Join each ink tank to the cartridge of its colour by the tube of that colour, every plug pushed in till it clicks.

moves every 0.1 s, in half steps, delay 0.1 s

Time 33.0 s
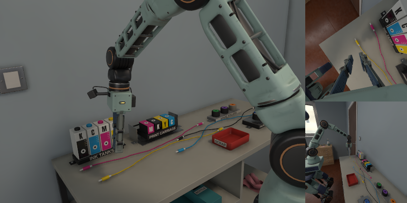C517 R468590430488599492461503592026e528478374

R452554490501464506500
R467538493501476506500
R481520497500486504500
R494506498
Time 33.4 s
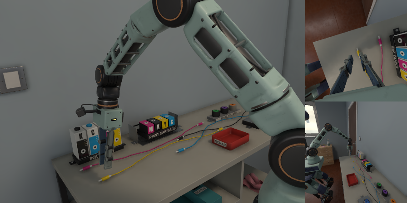C517 R459600427487599489441501580026e520485380

hold
hold
hold
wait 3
R500512504500500500494
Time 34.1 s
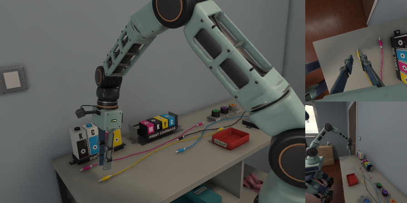C517 R458601427486598489440500580026e519485380

R500524507
R500538512501500498500
R500544512
R499544509
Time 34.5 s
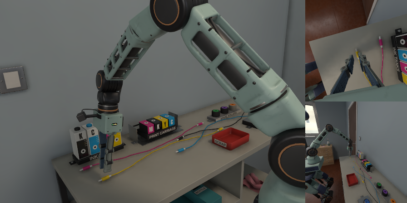C517 R458607429487599489440501580020e516489383

R500534504
R500522500
R500512500
R500506500
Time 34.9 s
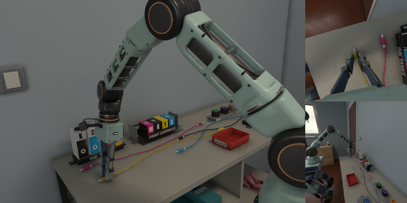C517 R458613430487599489439500580020e515491385

hold
hold
R500498500500500500480
hold
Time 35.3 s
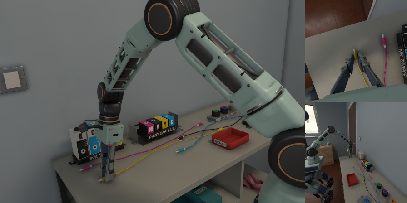C517 R458614430487599490440500580020e515492385

R500500500
hold
hold
hold
